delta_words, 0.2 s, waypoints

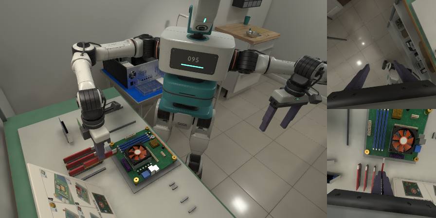R -194 605 453, -1 100 -1, 60 -1 -80, 3. L 478 505 557, 0 100 0, -97 0 -23, 90. Base. Camera 703, 4 63 78, 100 -7 0

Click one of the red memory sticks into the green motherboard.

R right 40 up 18 away 34 tipright 1 close 3 L up 1 tipaway 0 B500500500
